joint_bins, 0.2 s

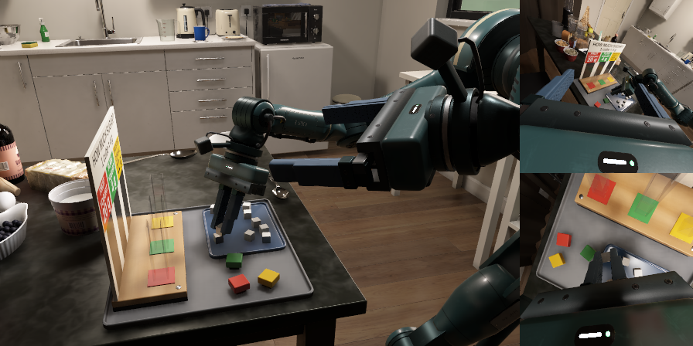R joints 51 29 -44 87 -124 82 -6, 581 -142 68, 33 30 -90, 69 -73 0, 15. L joints 35 35 -14 133 -128 66 25, 481 116 316, 74 -63 -22, -60 -78 20, 110. Torso joints 308. Base. Camera 572 501 454, -9 -91 -40, -99 10 -2

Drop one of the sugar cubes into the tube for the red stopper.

144 117 127 124 117 141 160 31 128 128 128 128 128 128 128 255 128 128 128 128
